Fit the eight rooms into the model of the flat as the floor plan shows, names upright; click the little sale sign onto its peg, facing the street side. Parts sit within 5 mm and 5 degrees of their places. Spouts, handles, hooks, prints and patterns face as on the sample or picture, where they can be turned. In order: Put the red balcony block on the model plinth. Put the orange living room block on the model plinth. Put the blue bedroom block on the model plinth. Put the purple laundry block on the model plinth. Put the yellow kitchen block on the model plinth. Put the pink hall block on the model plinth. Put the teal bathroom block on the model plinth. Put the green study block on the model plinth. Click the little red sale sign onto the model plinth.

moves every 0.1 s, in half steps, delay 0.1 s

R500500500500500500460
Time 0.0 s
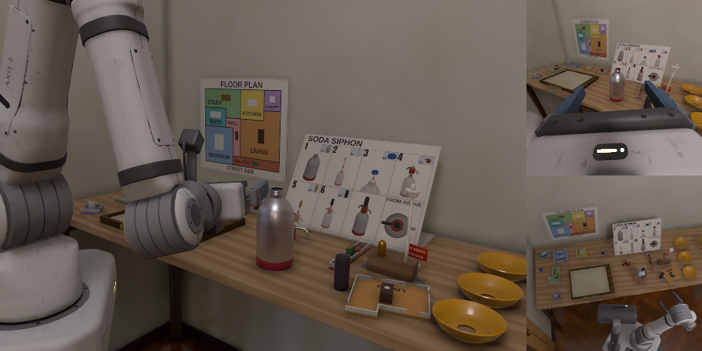C512 R490545413522507597597487479110e445456378

R506502508499502501460
R515506519496502502460
R532512537495504503460
R550520555490508505460
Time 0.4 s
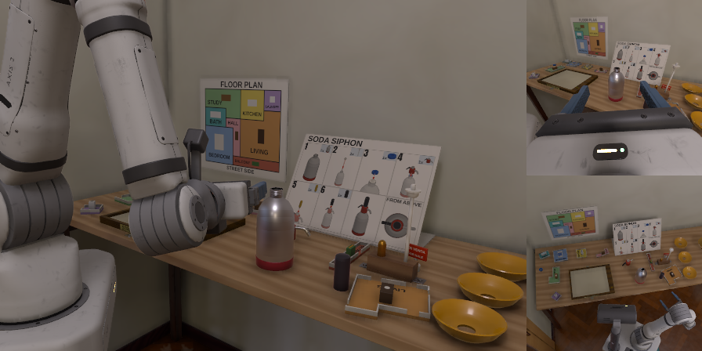C512 R493546417524509597597488478085e446456380

R563526573488512508460
R571528583485514508460
R575530587485514508460
R575530587485514508465
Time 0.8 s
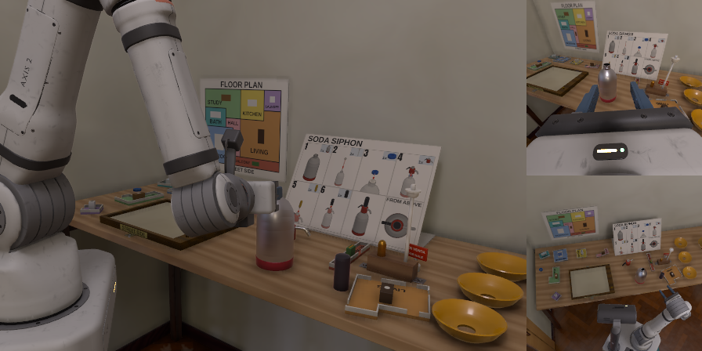C512 R507551432531520593595490471049e450456389

R575532587485514508500
R575530587485516511500
R577530585485516511500
R575530587486516509500
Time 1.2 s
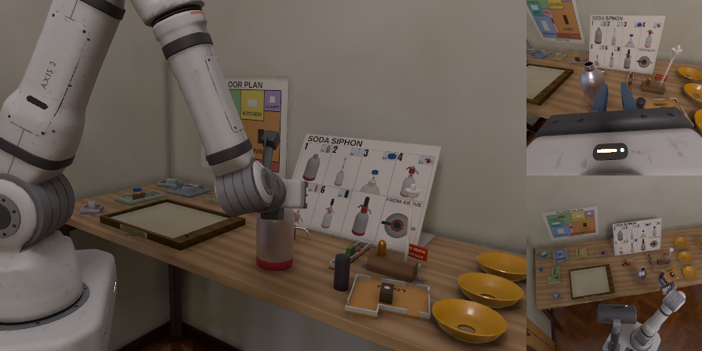C512 R522558450537531587593493463023e455458399

R574532585486514509500
R574532585486514509500
R574534582486514512500
R574540582486514512500
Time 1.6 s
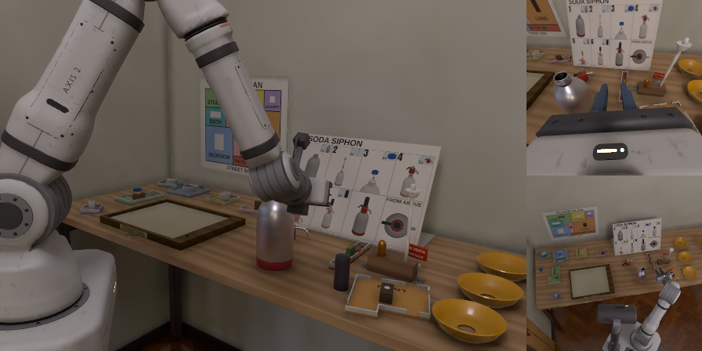C512 R534563464542540581590495456023e460461407

R572546581488514511500
R568552580488514511500
R565560574488514511500
R563568570489512509500
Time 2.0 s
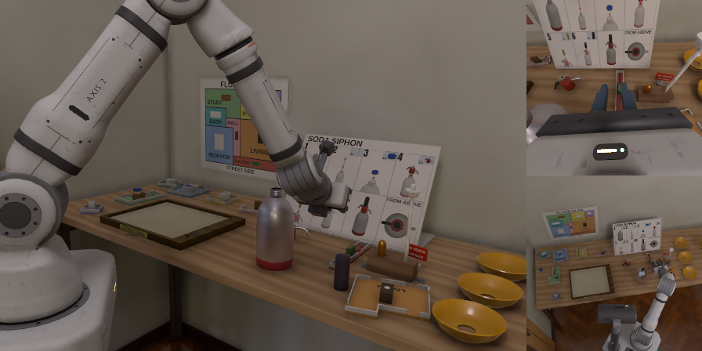C512 R548573481545550573586498448023e469468418

R554572559492510509500
R541572547495508506500
R526560528496506504500
R512544514
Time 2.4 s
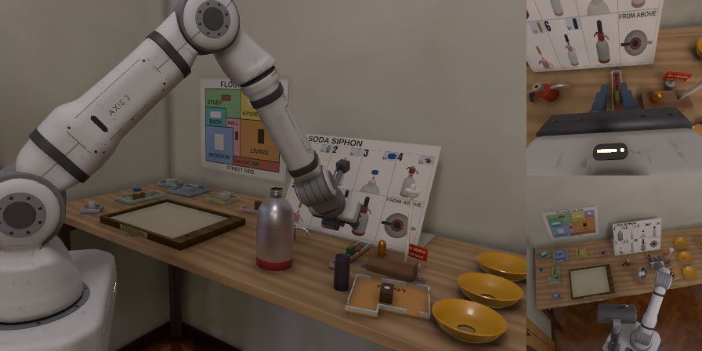C512 R558587492547557568582500443023e479479428

R504526501
R500516497
hold
hold
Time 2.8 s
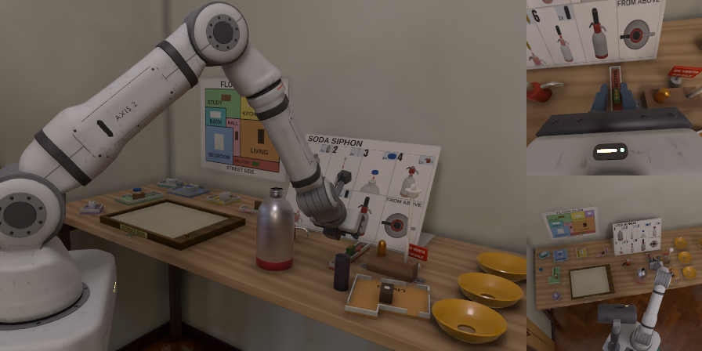C512 R559592493547557567582500443023e482483431

hold
R503516503
R507530504
R509542508
R509536508
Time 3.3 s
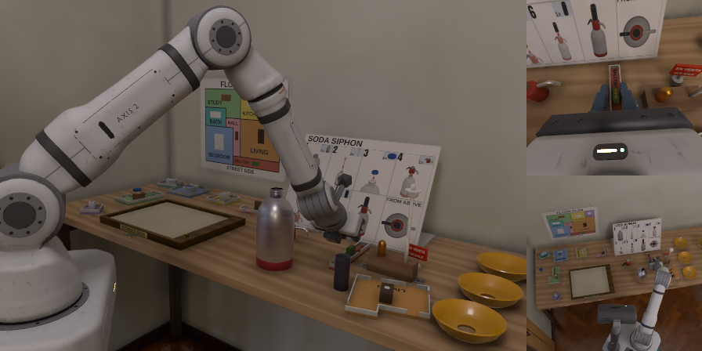C512 R560595493547558567582500443023e484486432

R503526505
R503514503
R501506501
hold
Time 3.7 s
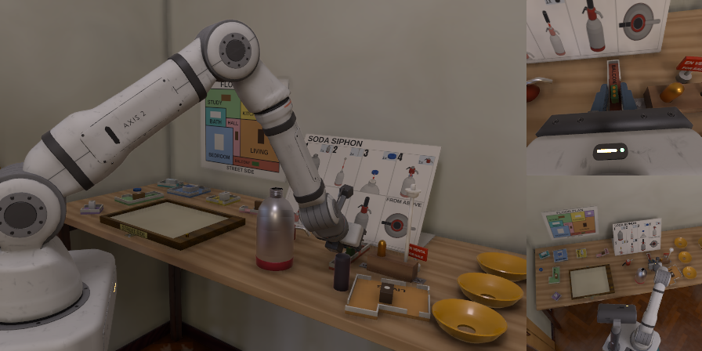C512 R561601494547557567582500443023e487490433

hold
R500498500499500499477
hold
hold
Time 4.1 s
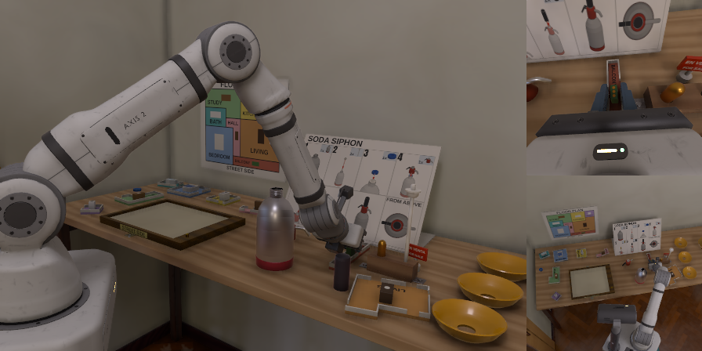C512 R561601494547558567582499443019e487490434

hold
hold
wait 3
R499482499
R499464499
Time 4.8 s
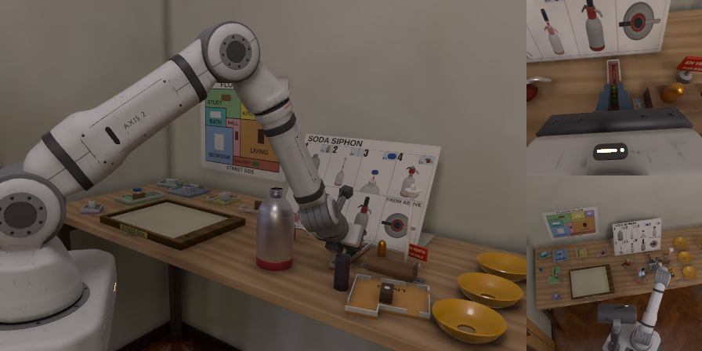C512 R561601494547558567582499443012e487490434

R500452500
R500458500
R500474500
hold
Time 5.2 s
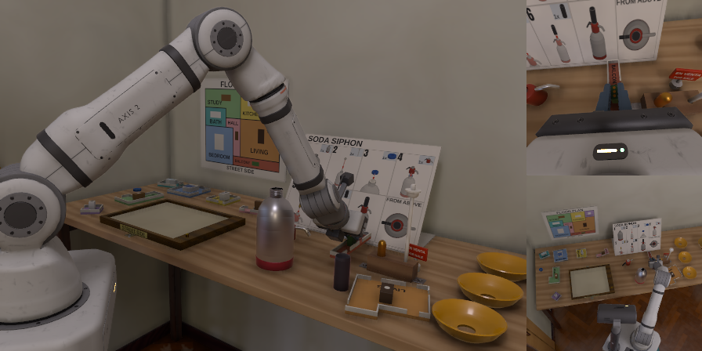C512 R561592494547558567582499443012e483485432

hold
hold
R500484500
R497466503
R483444519500494500500
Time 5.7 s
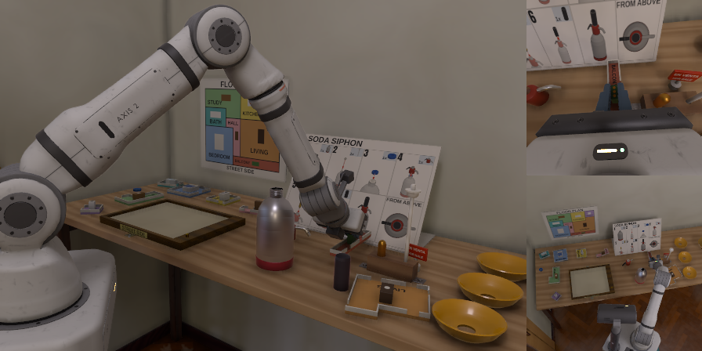C512 R561592494547558567582499443012e483484431

R465430539500486500500
R448426561500478500500
R437428570500474500500
R425442578500470500500
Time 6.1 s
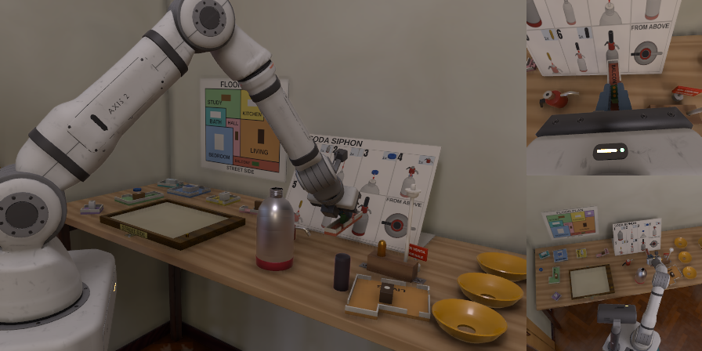C512 R555579501542558570586499449012e475477431

R416454578501466501500
R408468579501464501500
R402480576500462500500
R395492572500462500500
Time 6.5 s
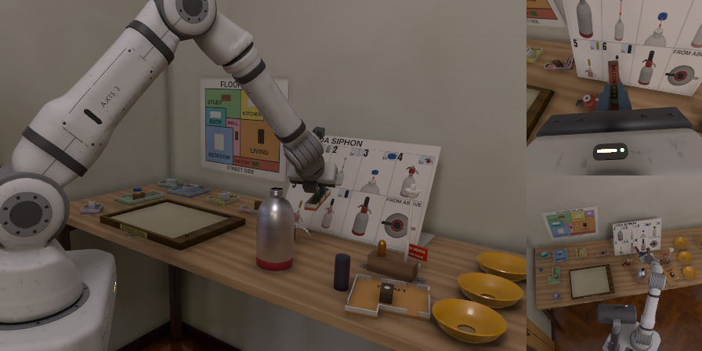C512 R537569518523558578596499472012e466472435

R392502567500460500500
R388512558501460501500
R386518549501458501500
R383522540501458501500
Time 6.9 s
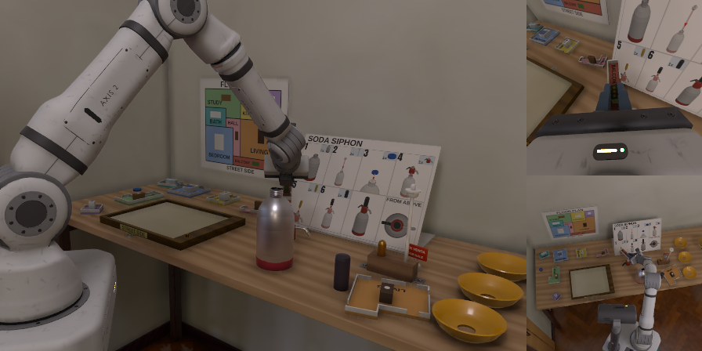C512 R518569530504558582600499496012e463472440

R381524533500458500500
R380526526500460500500
R378526519500460500500
R377526508500460500500
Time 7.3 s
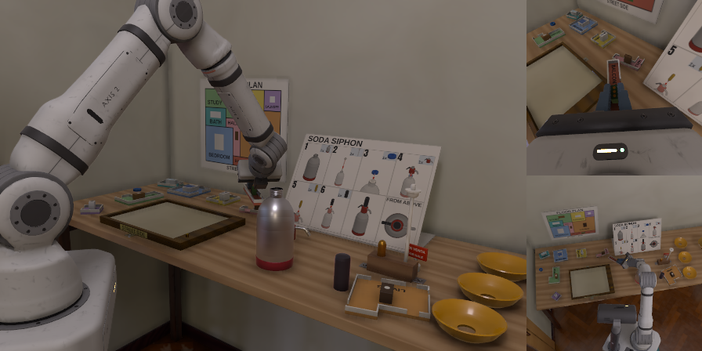C512 R491575538478558579596499527012e459474447

R377524502500460500500
R376524494499462501500
R377524487499462501500
R380524478500462500500
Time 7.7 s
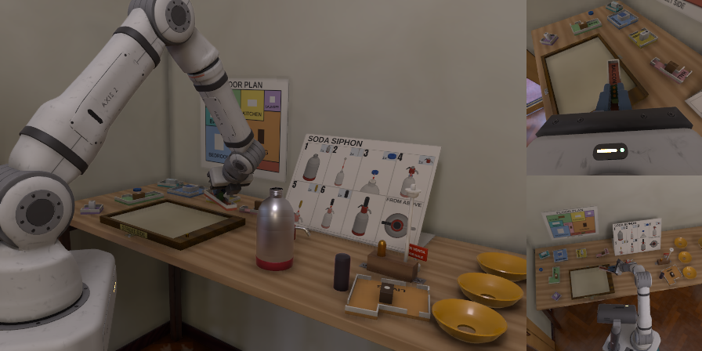C512 R469579538460558571587499549012e455474451

R381524474500462500500
R382526469500464500500
R386530465499466501500
R402532466500470500500
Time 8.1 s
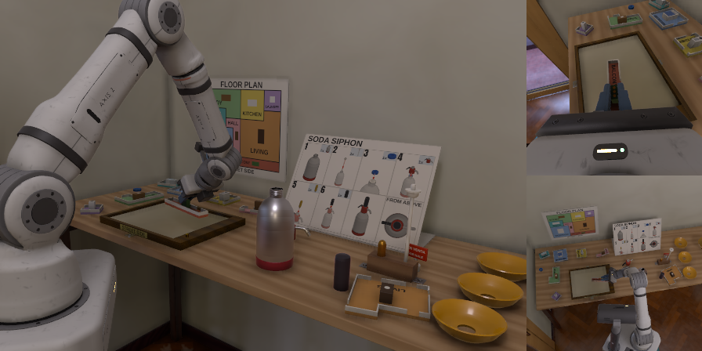C512 R445584533443558559572499570012e450474455

R420532469500476500500
R452534481500486500500
R481532491
R499522499
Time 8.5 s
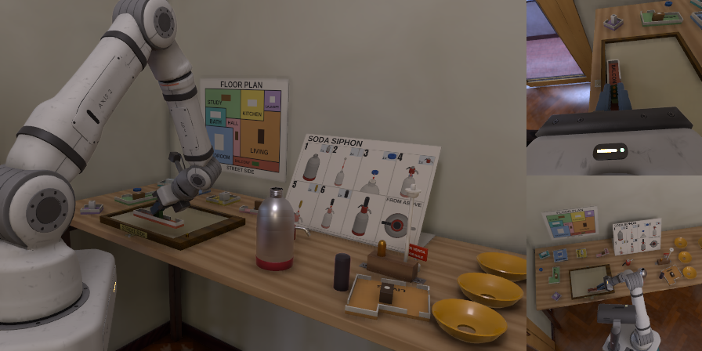C512 R429592527434558548559499581012e447477461

R501512499
hold
hold
hold
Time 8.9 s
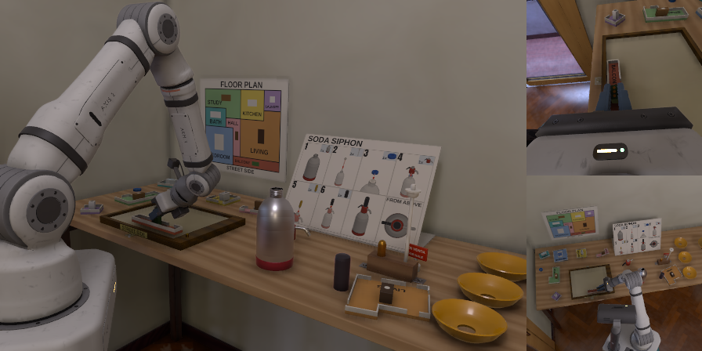C512 R429594527434558548559499581012e447478461

R497502500
R494504500499500501500
R496510499
R499514499
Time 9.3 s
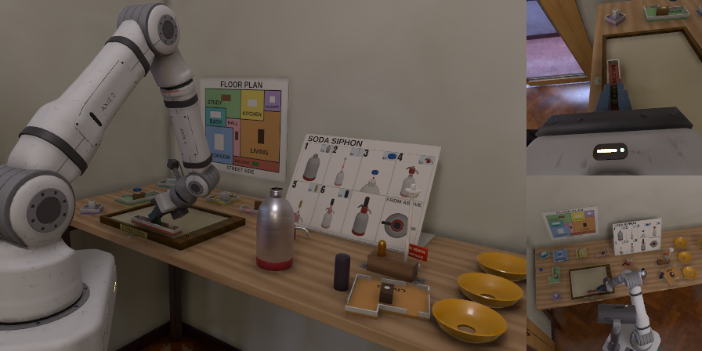C512 R428595527434558548559500581012e447478462

R500514494
R501512493
R501508493
R501508496
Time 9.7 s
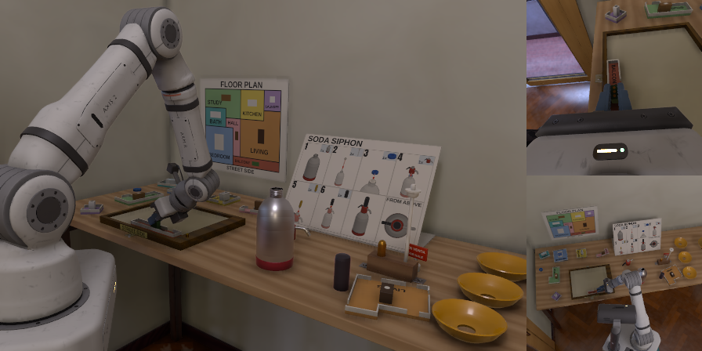C512 R428598526434558548559500581012e448480463

hold
hold
R500502500500500500510
hold
hold
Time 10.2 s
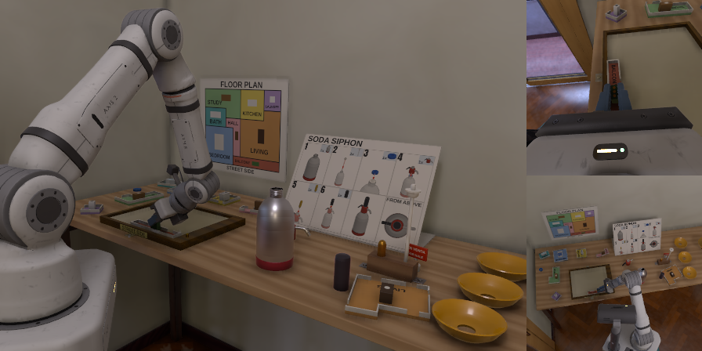C512 R428598526434558548559500581012e448480463

hold
R500498500
hold
hold
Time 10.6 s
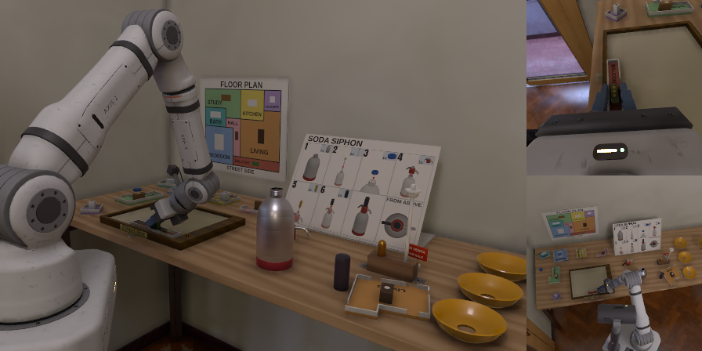C512 R428598526434558548559500581022e448481464

hold
R500482500
R503462497
R510446482500504500500
R522444461499510499500
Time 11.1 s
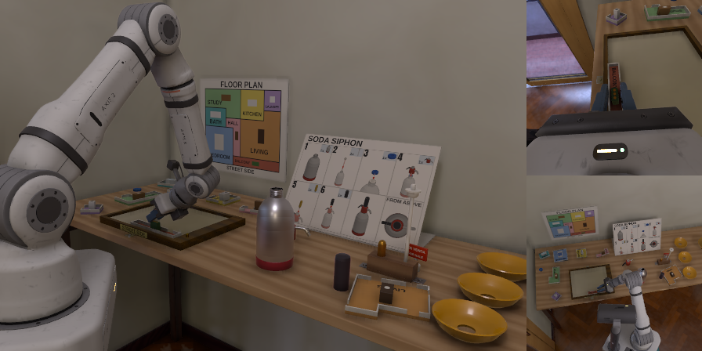C512 R429592525434558548559500581022e447476459

R539458433499516499500
R553474414499520499511
R563492403497524497500
R566498403497524497500
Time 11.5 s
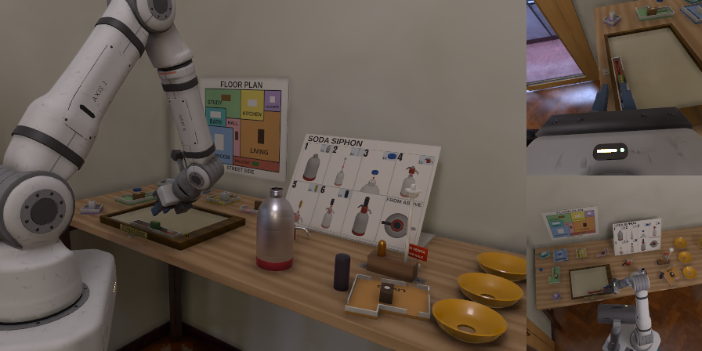C512 R437586512440559555568500573022e448469449

R570500404497526497500
R574500408497526497500
R579500409497526497500
R580500411497526497500
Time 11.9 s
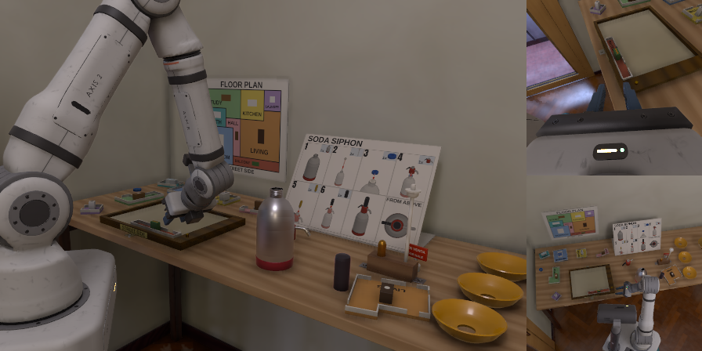C512 R451586493452561564580500560033e453464435

R586502413496526499500
R590502417496526499500
R594502423496528499500
R598500427497528497500
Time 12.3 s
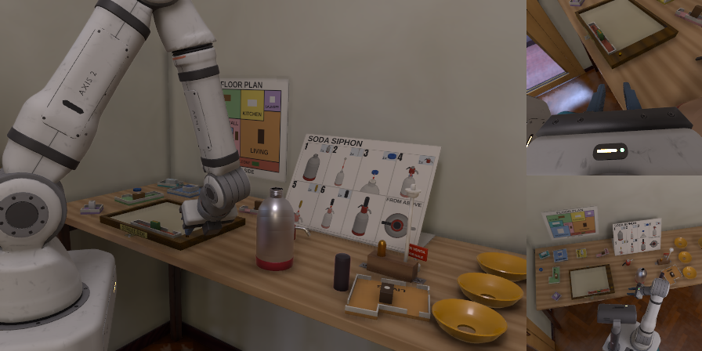C512 R468586476465562570589500545033e459463422

R603500431496528496500
R605502433494528497500
R609502439496528499500
R612502442496528499500
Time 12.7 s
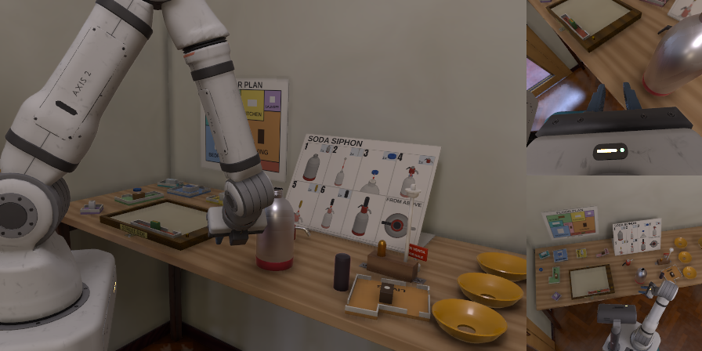C512 R488586462480565573596500526033e463463412

R613500446496528499500
R614500451496528499500
R615500458496528499500
R617502463496528499500
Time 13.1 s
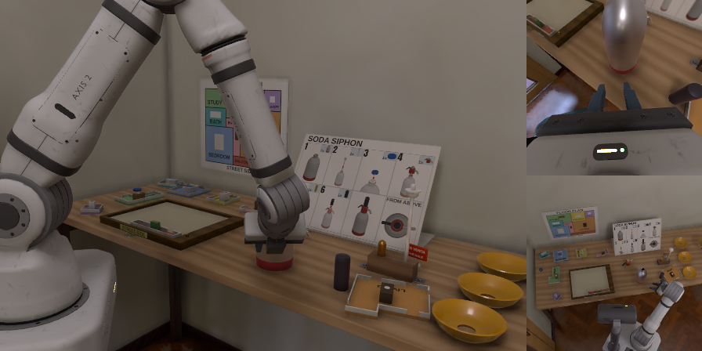C512 R510586451494567574600500508033e469466405

R619500467496526499500
R620500471497526500500
R622502475497526500500
R621506479497526500500
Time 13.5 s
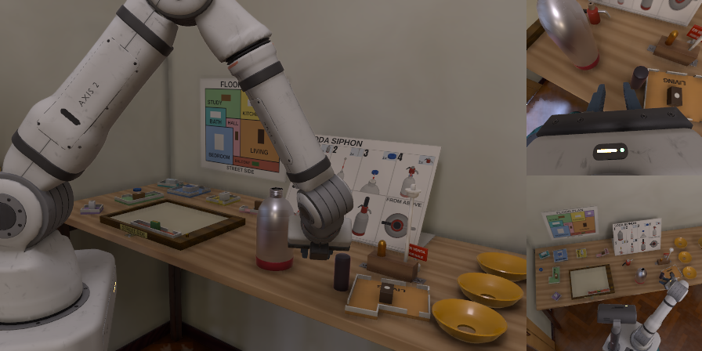C512 R534586445507568573599500489033e475470401

R621512482496526499500
R618516485496526499500
R604522489497522500500
R586528494497518500500
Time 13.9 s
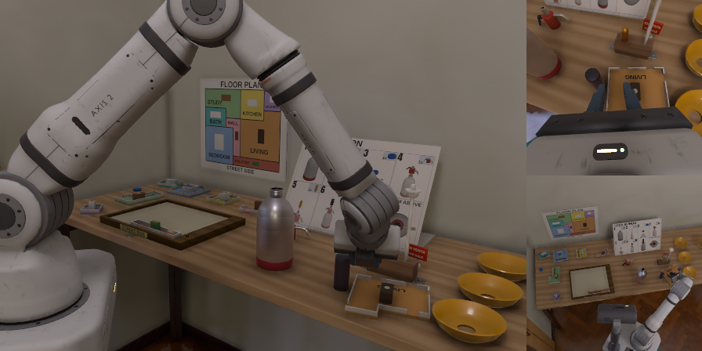C512 R560589441520571568596500471033e486480400

R554530497499512499500
R524528500
R506518500
R500512500
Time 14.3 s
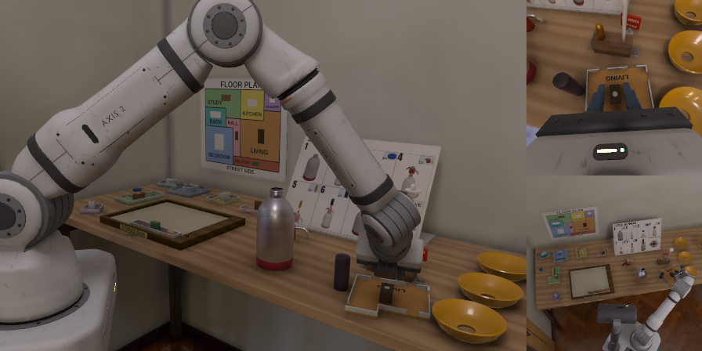C512 R568595441524571566594500466033e491485401

hold
hold
hold
R500514503500502500500
R500530506
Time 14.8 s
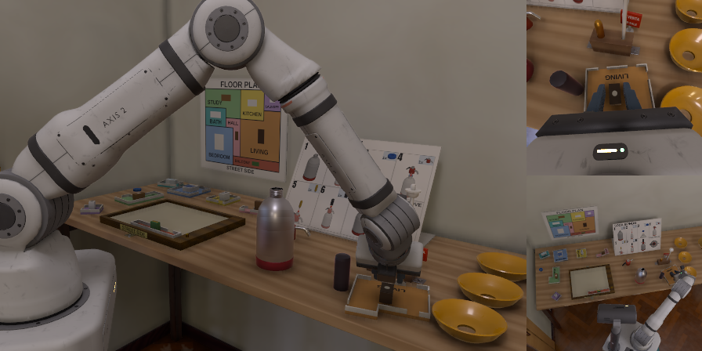C512 R568595441524571566594499466033e491486401

R500540508
R502536510
R502524507
R499516504
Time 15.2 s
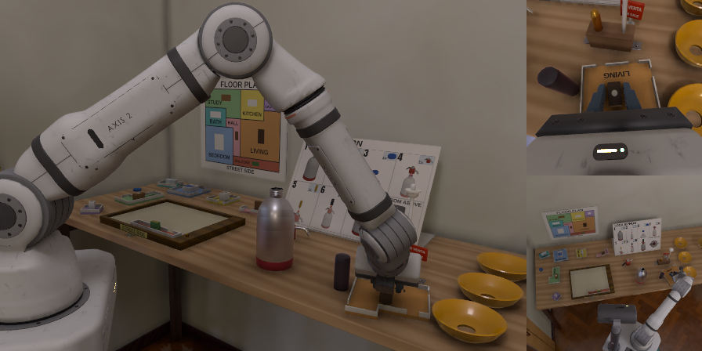C512 R568602442525571566594500465033e494489402

hold
hold
hold
R500500500500500500467
hold
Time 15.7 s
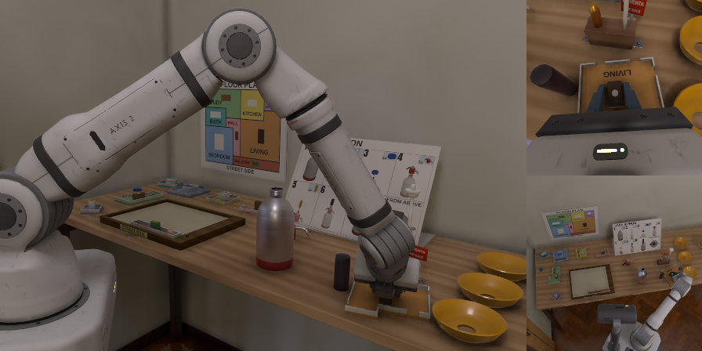C512 R568604443525571566594500465033e495491402

hold
hold
hold
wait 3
R496494502
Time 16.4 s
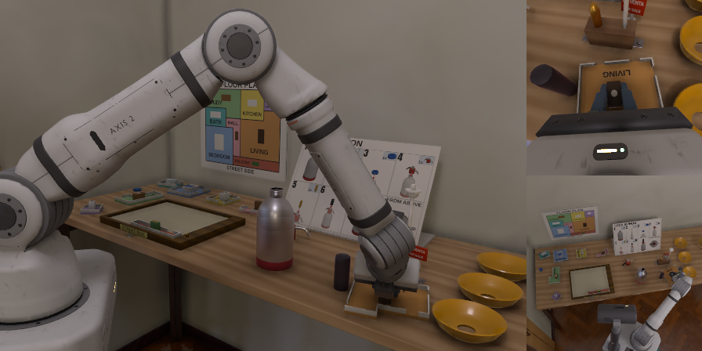C512 R568604443525571566594500465023e495491402

R495486503
R495472503
R497458500
R500432500
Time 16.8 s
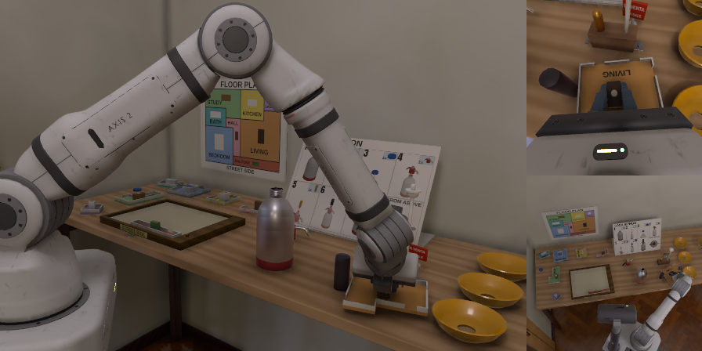C512 R567599443525571566594500465023e493487402

R500408500
R500390500
R500386500
R500384500
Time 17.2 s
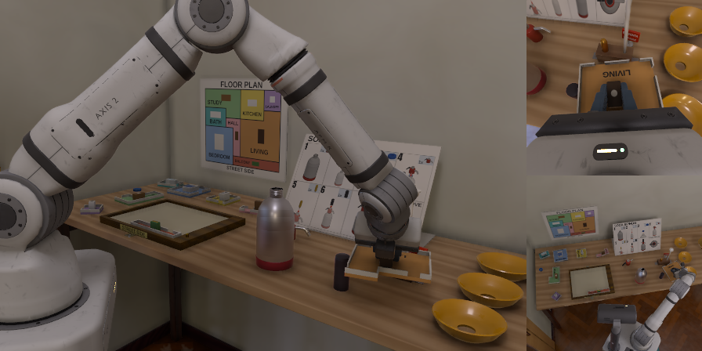C512 R567582443525571566594499465023e486480402

R500384500
R500384500
R500386500
R500388500
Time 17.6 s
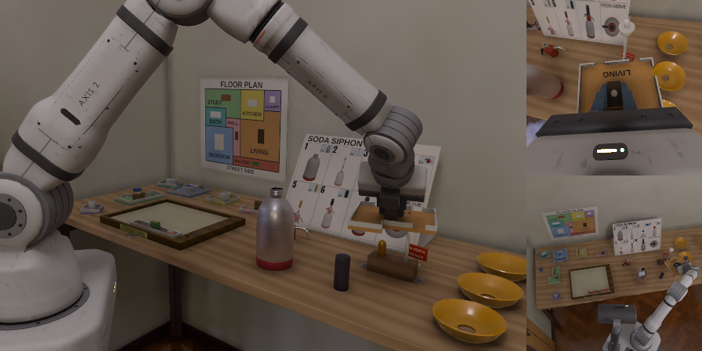C512 R567556443525571566594499465023e473468401

R500396500
R500420500
R500448500
R500474500
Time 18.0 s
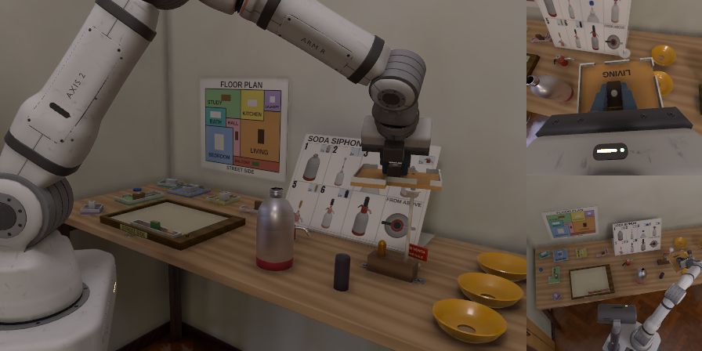C512 R567540443525571566594499465023e467464401

hold
hold
hold
B500500502
B500500509
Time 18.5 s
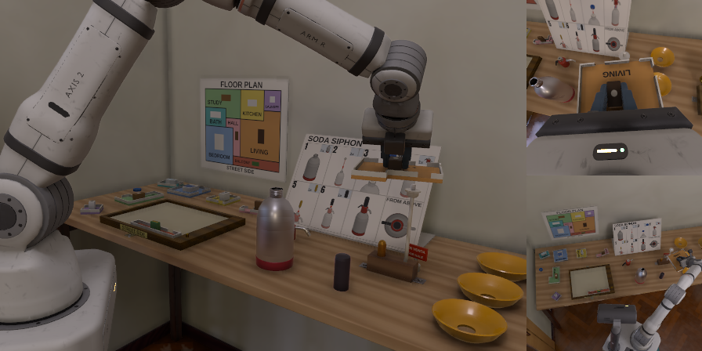C512 R567539443525571566594500465023e466464401

B500500519
R499500501 B500500533
B500501546
R500500503 B500501559
